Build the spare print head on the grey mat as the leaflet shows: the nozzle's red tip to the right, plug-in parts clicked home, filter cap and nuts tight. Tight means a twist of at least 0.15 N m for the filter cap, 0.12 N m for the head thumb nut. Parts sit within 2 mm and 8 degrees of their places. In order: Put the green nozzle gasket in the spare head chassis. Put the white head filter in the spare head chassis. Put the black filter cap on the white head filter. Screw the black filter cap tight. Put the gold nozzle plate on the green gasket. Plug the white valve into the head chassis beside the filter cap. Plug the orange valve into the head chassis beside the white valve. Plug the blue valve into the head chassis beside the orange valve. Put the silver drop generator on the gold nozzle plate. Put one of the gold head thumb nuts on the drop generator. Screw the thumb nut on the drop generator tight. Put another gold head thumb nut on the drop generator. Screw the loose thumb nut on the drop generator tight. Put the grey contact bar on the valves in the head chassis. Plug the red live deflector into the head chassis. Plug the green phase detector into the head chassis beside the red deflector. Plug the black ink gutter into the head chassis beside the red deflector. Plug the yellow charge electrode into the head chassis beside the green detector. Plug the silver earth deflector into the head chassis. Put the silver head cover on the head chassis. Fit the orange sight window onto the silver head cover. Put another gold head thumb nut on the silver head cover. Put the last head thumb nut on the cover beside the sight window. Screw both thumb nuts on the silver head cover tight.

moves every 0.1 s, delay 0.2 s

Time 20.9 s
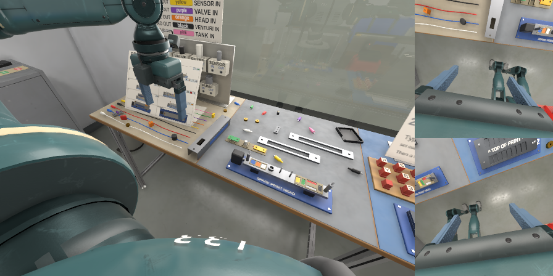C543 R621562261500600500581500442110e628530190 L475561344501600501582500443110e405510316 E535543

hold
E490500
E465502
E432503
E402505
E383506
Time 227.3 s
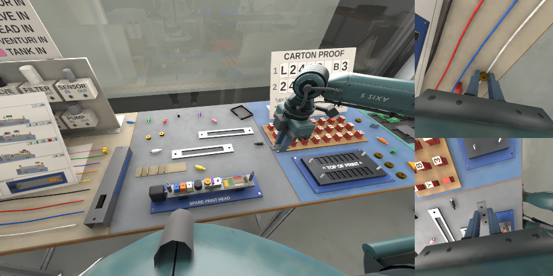C545 R560598339500600500515500401017e619538293 L330626278500600500552500415019e368543220 E492545

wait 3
L500485500
L500468500
L505460501500501500500
L515461503500503500500
L536474508500504500500
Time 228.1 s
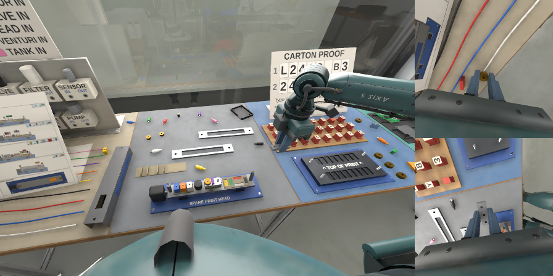C545 R560598339500600500515500401017e619538293 L330615278500600500552500414019e368542216 E492545

L555488512499504499500
L564495514499504499500
L566496514500503499500
L567497514500503499500
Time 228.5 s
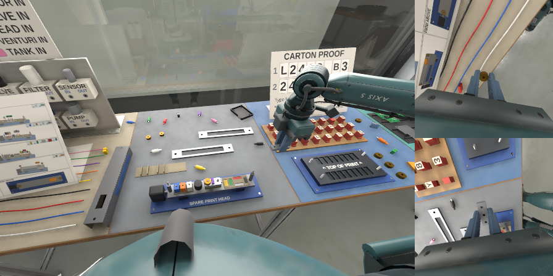C545 R560598339500600500515500401017e619538293 L352607283499600500546500411019e369541211 E492545

L566497515500504499500
L567497515500504499500
L567496514500504499500
L567496514500504499500
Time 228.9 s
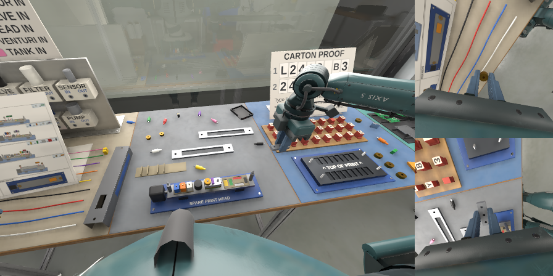C545 R560598339500600500515500401017e619538293 L381605289499600500542500409019e368541216 E492545

L566496515500504499500
L566496515500504499500
L566496515500504500500
L565496514500504500500
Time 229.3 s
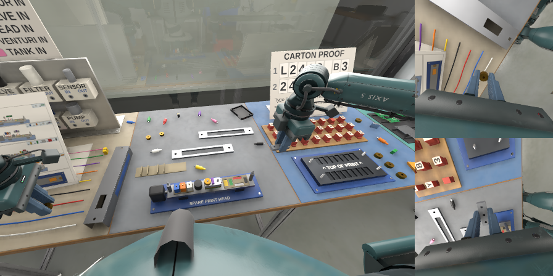C545 R560598339500600500515500401017e619538293 L411603296500600500536500407019e367542235 E492545

L566496514500504499500
L566496514500504499500
L566496515500504499500
L564496515500504500500
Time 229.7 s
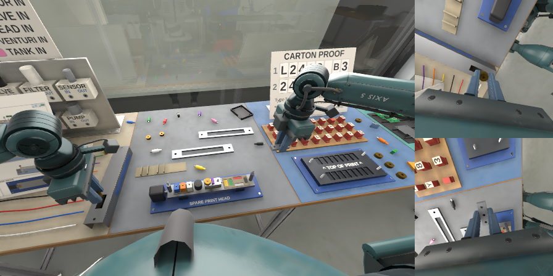C545 R560598339500600500515500401017e619538293 L440601302500600500530500405019e376545264 E492545

L565496514500504500500
L565496514501504499500
L566495515501504499500
Re499500500 L566495515500504499500e561462538
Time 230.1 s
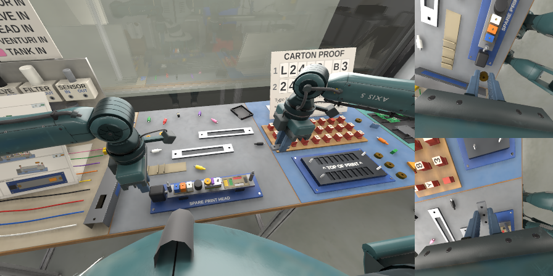C545 R560598339500600500515500401017e619538293 L469600308500600500524500403019e397547290 E492545

L565496515500504499500
L560495515501503499500
L554499512501503499500
L540507509501503499500
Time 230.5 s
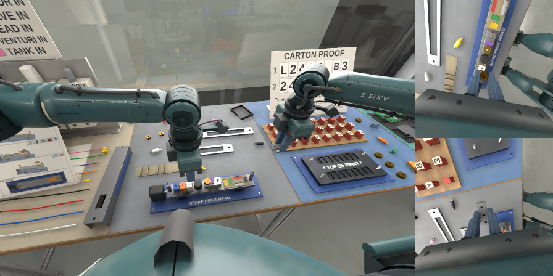C545 R560598339500600500515500401017e619538293 L501597315500600500518500402019e424537304 E492545

L526516506
L512520504500501499500
L503519502
L500512501
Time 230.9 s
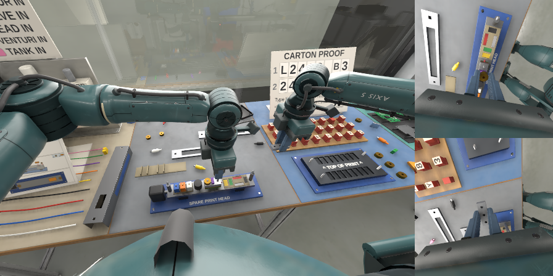C545 R560598339500600500515500401017e619538293 L511604317500600500516500401019e436541307 E492545

L500505501e500499500
L500502500
hold
hold
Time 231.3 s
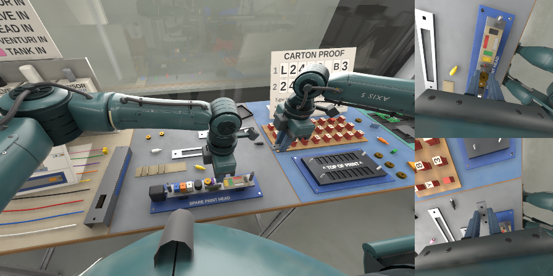C545 R560598339500600500515500401017e619538293 L511607318501600500516500401019e437542307 E492545

hold
hold
L500502500500500501500
L500504499
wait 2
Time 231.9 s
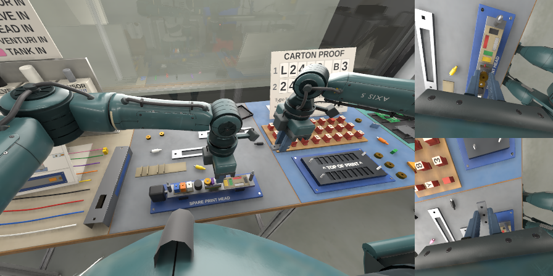C545 R560598339500600500515500401017e619538293 L511608317500600500516500401019e437543307 E492545

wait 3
L501501500
L501504500
L501506500
L500506500
L500505500
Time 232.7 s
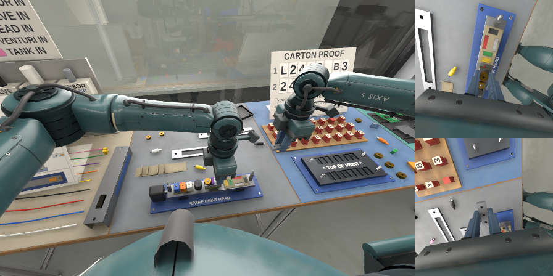C545 R560598339500600500515500401017e619538293 L511609317500600500516500401019e438544307 E492545

L500505500
L500504500
hold
hold
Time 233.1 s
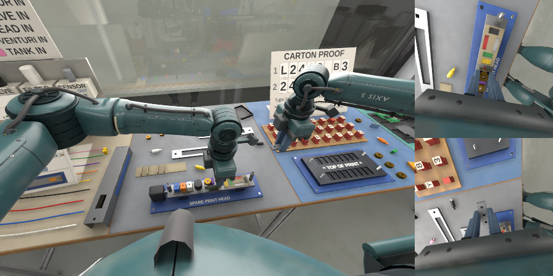C545 R560598339500600500515500401017e619538293 L511611317500600500516500401019e438545307 E492545

L500500500
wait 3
L500500500500500500510
L500500500500500500508
hold
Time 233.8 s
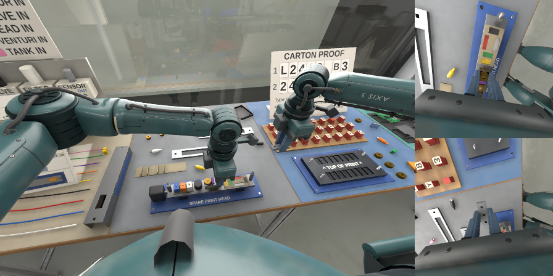C545 R560598339500600500515500401017e619538293 L511611317500600500516500401020e438545307 E492545

hold
L500498500
L500493501
L500490501500495500500
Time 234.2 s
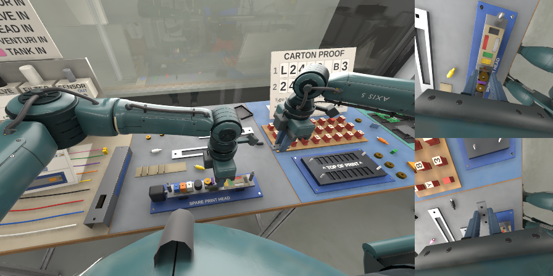C545 R560598339500600500515500401017e619538293 L511611317500600500516500401027e438545307 E492545

L500494500501481500500
L500498499501468500500
L499500500500462500500
L499500500500467500492e500500500
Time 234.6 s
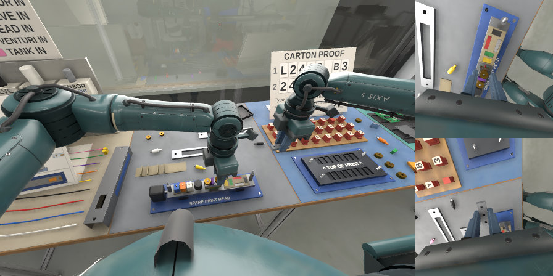C545 R560598339500600500515500401017e619538293 L511608317500600501535501406027e437544307 E492545

L500500500500482500500
L500500500500495500492
L500501500500500500492
hold
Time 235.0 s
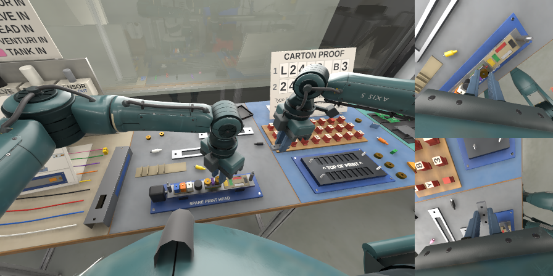C545 R560598339500600500515500401017e619538293 L511608317500600500568500426014e437544307 E492545

hold
L500501500
L500505500
L500508500500509500500
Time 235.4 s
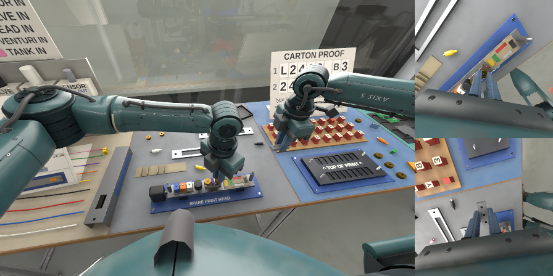C545 R560598339500600500515500401017e619538293 L511608317500600500567500426011e437544307 E492545

L500506500500532500500
L500506500499551500500e500500500
L500506500499557500500e500499500
L499506500499558500500e500500500
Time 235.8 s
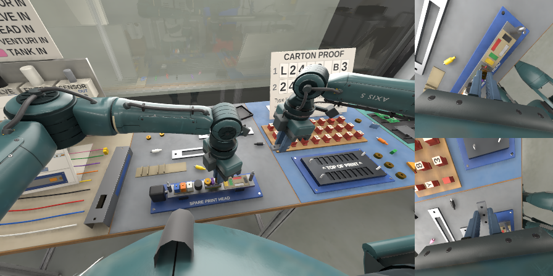C545 R560598339500600500515500401017e619538293 L511609318500600500519500402011e437544307 E492545

L499506500499558500500e500501500
L500506500499559501500e501502500
L500506501500559501500e501502500
L500506501499559500500
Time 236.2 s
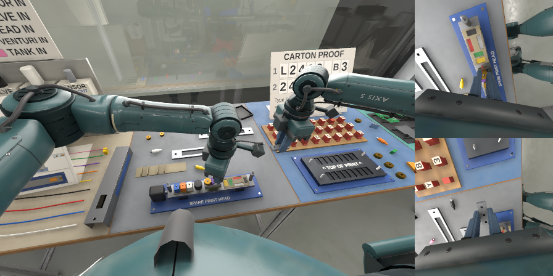C545 R560598339500600500515500401017e619538293 L511609317500600500445500416010e438543307 E492545

L500506501499558500500e500500500
L500506500499558500500e500499500
L499506500499559500500e500500500
L499506500499559500500
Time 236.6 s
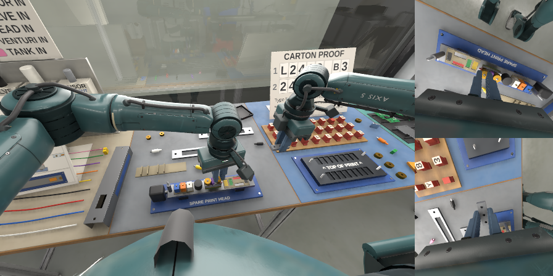C545 R560598339500600500515500401017e619538293 L511609318500600500401500490010e438542307 E492545

L499506500500559500500
L499506500500558500500
L499506501499558501500e500499500
L499504501499549501500
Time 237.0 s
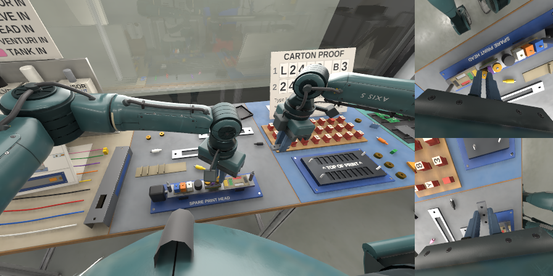C545 R560598339500600500515500401017e619538293 L511609317500600500438500579010e437543307 E492545

L500500501500527500500
L500497501500498500500
L500497501500469500500
L500499500501450500500
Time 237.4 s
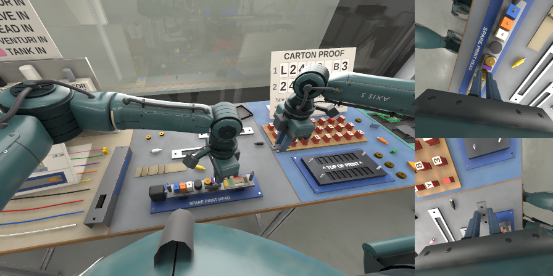C545 R560598339500600500515500401017e619538293 L511608317500600500463500593011e438541307 E492545

L500500500501443500500e499498500
L500500500501442500500
L500500500500442500500
L500500500500442500500e499499500
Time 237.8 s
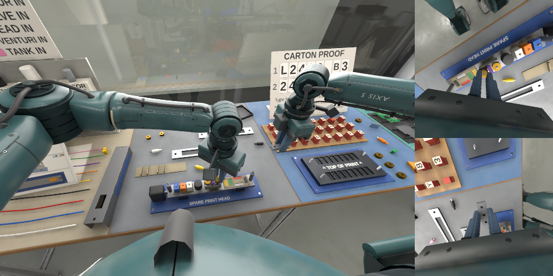C545 R560598339500600500515500401017e619538293 L511608317500600500407500536011e438541307 E492545

L500500500501442500500
L500500500501442500500
L500501500500442500500
L500501500500442500500e500500500
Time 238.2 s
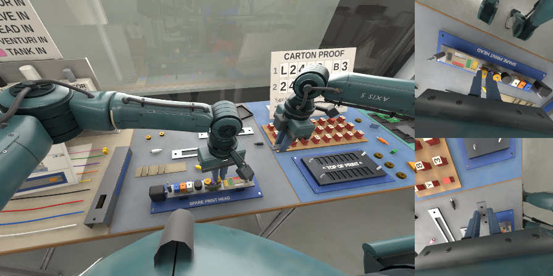C545 R560598339500600500515500401017e619538293 L511608317500600500413500450011e437542307 E492545

L500500500501442500500
L500500500501443500500
L500500500500442500500e499499500
L500500500500442500500
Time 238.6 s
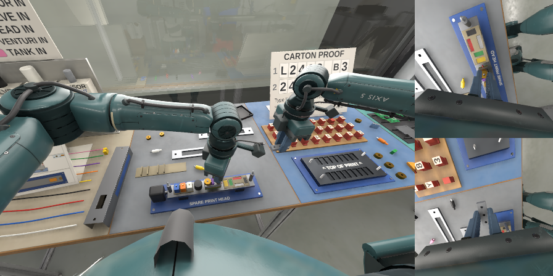C545 R560599339500600500515500401017e619538293 L511609317500600500495500400011e437543307 E492545

L500500500500442500500
L500500500500442500500e500501500
L500500500501442500500
L500500500501442500500
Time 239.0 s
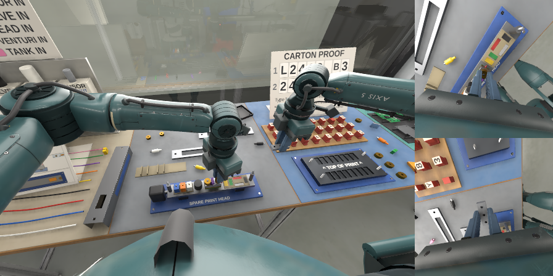C545 R560598339500600500515500401017e619538293 L511608317500600500567500426011e437542307 E492545

L500501499500442500500e500500500
L500501500500442500500
L500500500501442500500
L500500500501442500500e500501500
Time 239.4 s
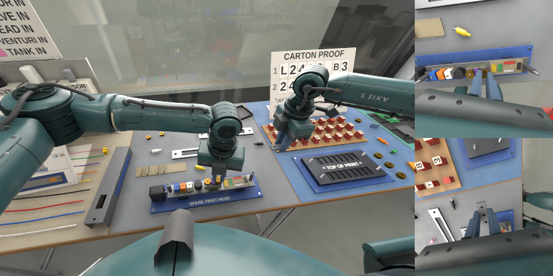C545 R560598339500600500515500401017e619538293 L511609317500600500600500506011e437543307 E492545

L500500500500442500500
L500500500500442500500e500501500
L500500500501442500500
L500500500501451500500
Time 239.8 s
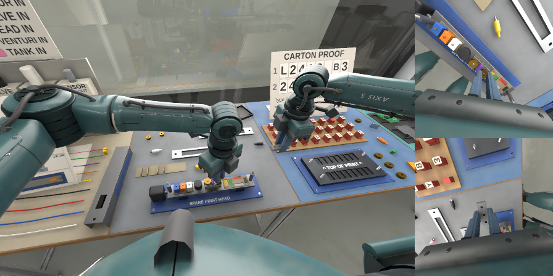C545 R560598339500600500515500401017e619538293 L511609317500600500558500581011e437544307 E492545

L500500500500474500500e499498500
L500500500500493500500
hold
hold
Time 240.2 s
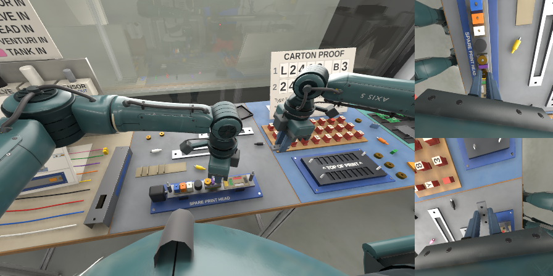C545 R560598339500600500515500401017e619538293 L511608317500600500516500599011e437543307 E492545

L500504500
L500507500500504500500
L500506500500525500500
L500506500499547500500
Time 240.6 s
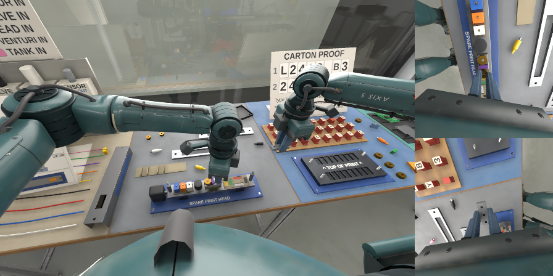C545 R560598339500600500515500401017e619538293 L511609317500600500524500597011e438544307 E492545

L500506500499556500500
L500506500499558500500e500499500
L500506500499559500500e500499500
L500506501499559500500e500500500
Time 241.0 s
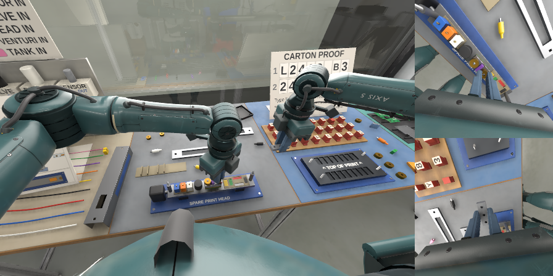C545 R560598339500600500515500401017e619538293 L511609317500600500583500556010e437543307 E492545

L500506501499559500500e501500500
L500506501500559500500
L500506501500558500500
L500506501499559501500
